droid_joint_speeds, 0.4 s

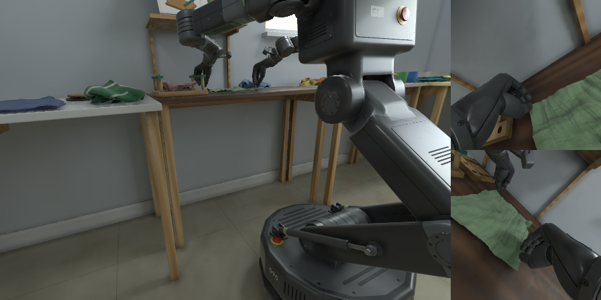R joints 96 29 -100 109 -150 64 -97, 566 -20 820, 26 7 -96, 93 25 27, 4, tips 15 37 125, 21 56 126, 4 56 125, -13 57 122, -28 59 109. L joints 91 34 -89 73 38 -52 65, 739 217 823, 28 3 -96, -95 -11 -28, 4, tips 15 -37 125, 21 -57 126, 4 -57 125, -13 -57 122, -28 -59 109. Torso joints 184. Base. Camera -452 625 848, 87 -38 -32, -41 -91 -3

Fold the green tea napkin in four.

[0.09, -0.04, 0.03, -0.13, 0.26, -0.05, -0.17, 0.75, 0.001, -0.028, 0.001, 0.000, 0.030, 0.000, 0.000, 0.030, 0.000, 0.001, 0.024, 0.000, -0.001, 0.027, 0.000, 0.10, 0.07, -0.04, 0.12, 0.23, -0.04, -0.15, 0.75, 0.000, 0.030, 0.000, 0.000, -0.030, 0.000, 0.000, -0.030, 0.000, 0.001, -0.023, -0.001, 0.000, -0.023, 0.000, 0.001, 0.000, 0.000, 0.000]
